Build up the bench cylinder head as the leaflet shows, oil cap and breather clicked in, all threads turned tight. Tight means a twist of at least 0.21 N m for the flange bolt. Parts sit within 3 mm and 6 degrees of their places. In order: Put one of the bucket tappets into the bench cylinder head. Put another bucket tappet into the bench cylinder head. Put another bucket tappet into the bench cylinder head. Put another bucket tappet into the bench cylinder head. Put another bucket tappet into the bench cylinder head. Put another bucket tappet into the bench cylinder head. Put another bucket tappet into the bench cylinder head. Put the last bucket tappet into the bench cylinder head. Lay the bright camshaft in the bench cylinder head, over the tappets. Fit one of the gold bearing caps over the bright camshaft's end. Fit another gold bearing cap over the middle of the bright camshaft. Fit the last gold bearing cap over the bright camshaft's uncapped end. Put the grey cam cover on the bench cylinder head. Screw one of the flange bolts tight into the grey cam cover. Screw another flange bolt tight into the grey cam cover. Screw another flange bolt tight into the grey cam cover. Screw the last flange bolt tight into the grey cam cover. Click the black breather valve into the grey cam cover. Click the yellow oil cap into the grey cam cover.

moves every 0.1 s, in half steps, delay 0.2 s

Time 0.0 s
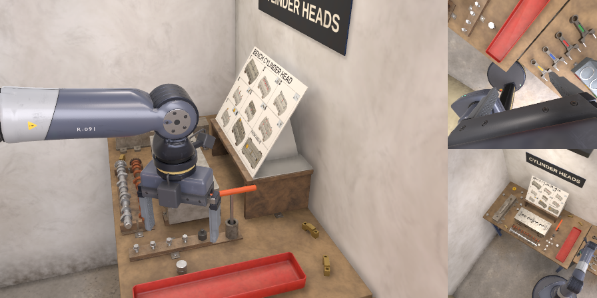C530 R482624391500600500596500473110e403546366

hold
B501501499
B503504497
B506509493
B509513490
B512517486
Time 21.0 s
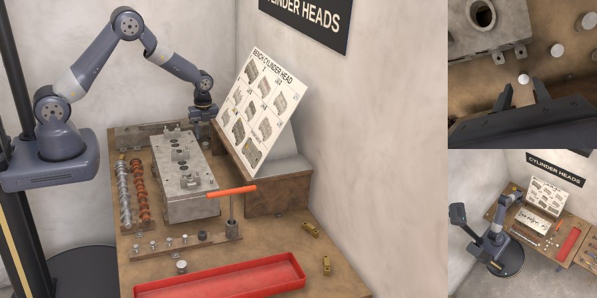C530 R479693612500600500596500528044e422577589

R501536498
R501520498
hold
R498498499
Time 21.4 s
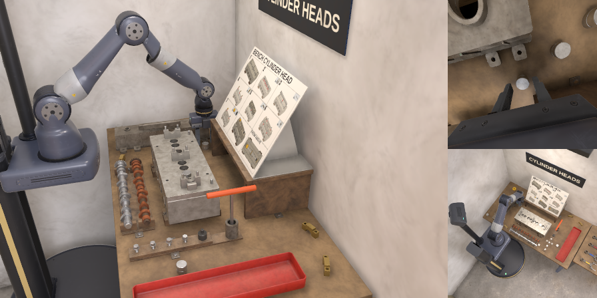C530 R479701611500600500596500528044e426581590

hold
R498498499500500500473
hold
hold
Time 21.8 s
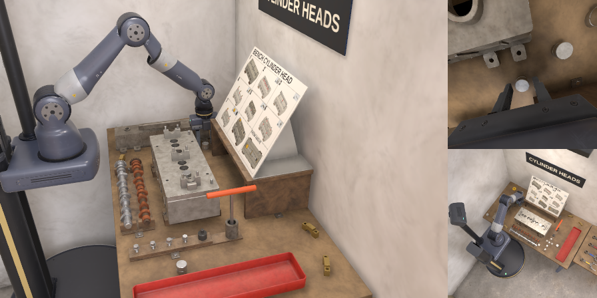C530 R480702611500600500596500528040e426581590

hold
hold
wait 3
R498486499
R499470497
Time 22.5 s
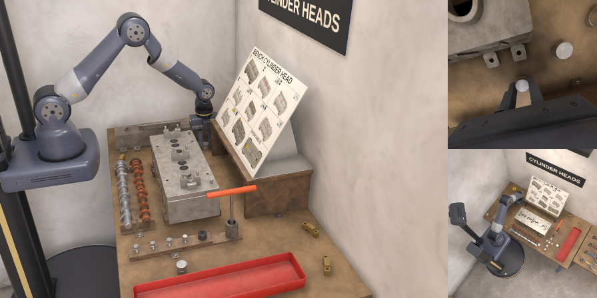C530 R480702611500600500596500528026e426581590

R499444497
R498422499
R498400499
R497394496
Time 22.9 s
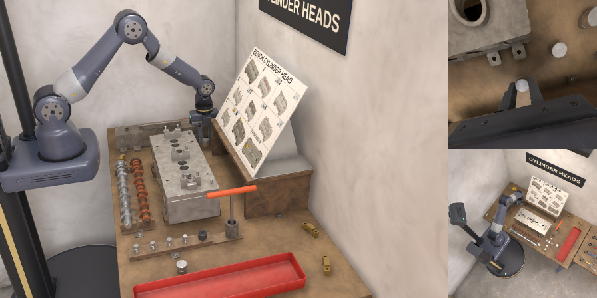C530 R480693611500600500596500528026e421575588

R497392487
R495398475
R494404454
R491416435
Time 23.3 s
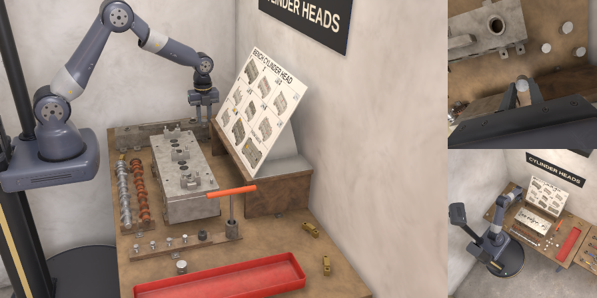C530 R479671610500600500596500528026e411565583

R488442418
R486460405
R484478395
R485490393
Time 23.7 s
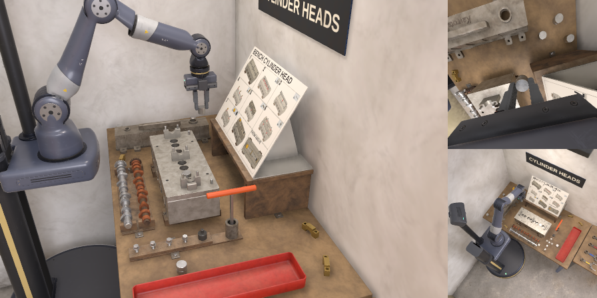C530 R477655595500600500596500528026e403557574

R485496393
R484498395
R485500393
R486498392
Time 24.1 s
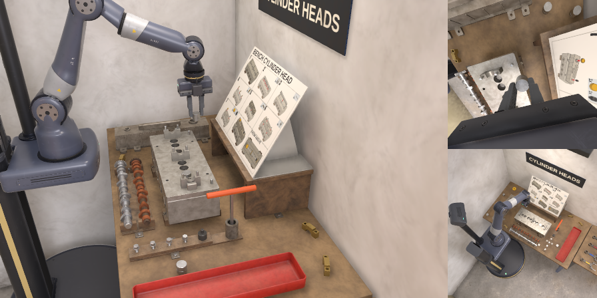C530 R474653572500600501596500528026e399554565

R485498393
R483498393
R484500395
R486504401
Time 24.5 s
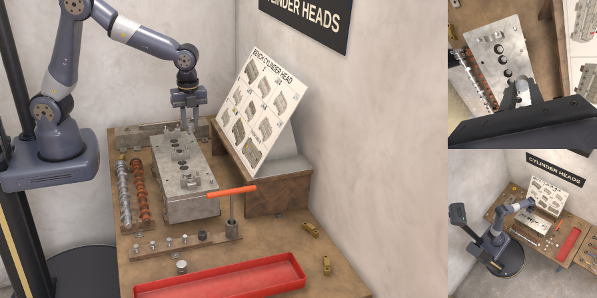C530 R470653548500600501596500528026e397553557

R487520415
R491538439
R494550468
R499550488
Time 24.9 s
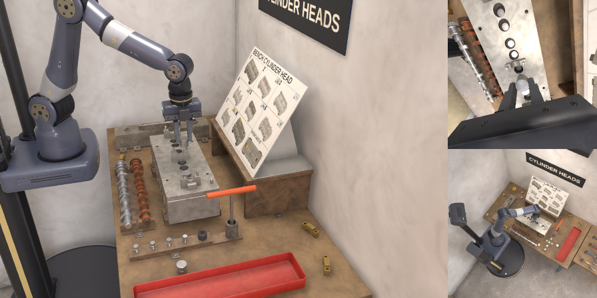C530 R467656529500600501596500528026e398555550

R499540497
R499528502
R497514501
hold
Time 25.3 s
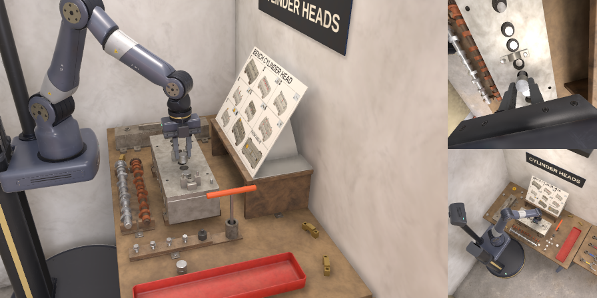C530 R467667526500600500596500528026e403558548

hold
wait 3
R499500502
hold
R499500502
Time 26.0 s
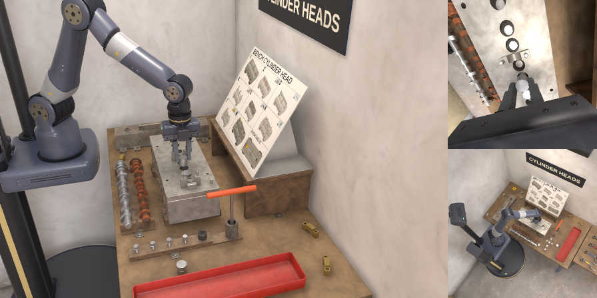C530 R467667526500600500596500528026e403558548

hold
hold
R500510500
R501522498
R500524500
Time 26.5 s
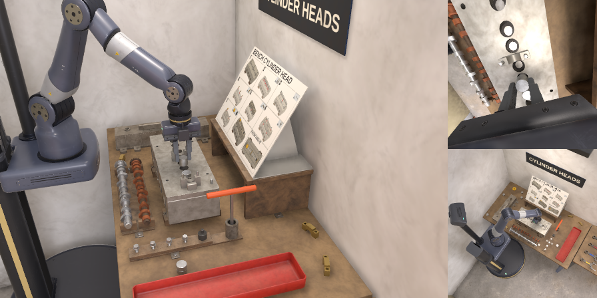C530 R467668526500600500596500528026e403558548

R498520499
R498516499
R500514500
R499508502
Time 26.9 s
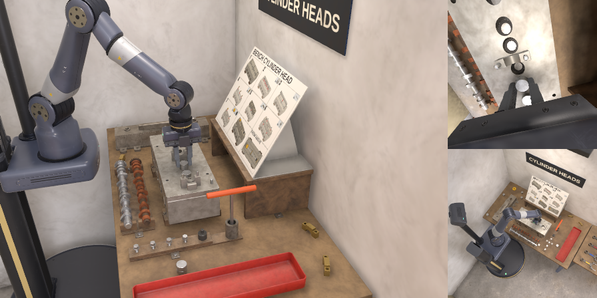C530 R467673526500600500596500528026e406560547

hold
hold
R498498499500500500514
hold
hold
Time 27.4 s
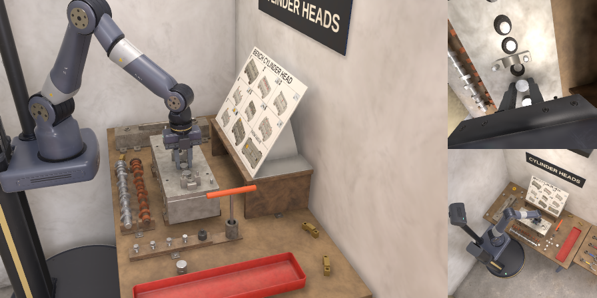C530 R467674526500600500596500528026e407560547

R500500500
hold
hold
hold
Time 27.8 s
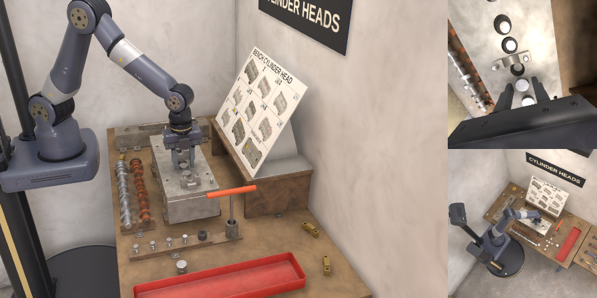C530 R467674526499600500596501528040e407560547

R498486499500500500504
R497470501
R498444508500502500500
R500424522500504500500
R498426548500506500500
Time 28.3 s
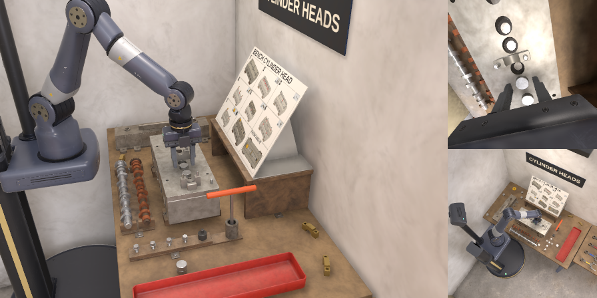C530 R467670526499600500596501528044e403558548

R497440577500510500500
R498464596500514500500
R500480606500514500500
R499490607502514501500
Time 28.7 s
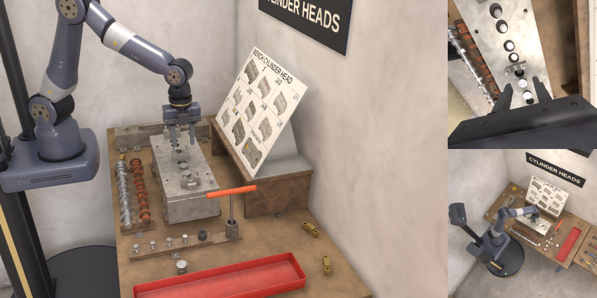C530 R467655539500600500598500522044e396553556

R501492608502514501500
R506494607500514500500
R512492607500516500500
R519492604502516501500
